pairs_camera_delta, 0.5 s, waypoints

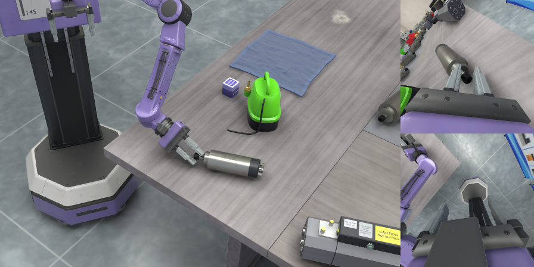R -367 -291 1509, -2 72 70, -95 21 -23, 94. L -12 75 1669, 74 67 -7, -64 73 24, 29. Camera 2007, 2 -72 -70

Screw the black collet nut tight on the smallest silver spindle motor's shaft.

R: position x=+0 y=+0 z=+0 | L: position x=+2 y=+2 z=+6 rotation rx=-6.1 ry=-2.2 rz=+1.1 grip=-3
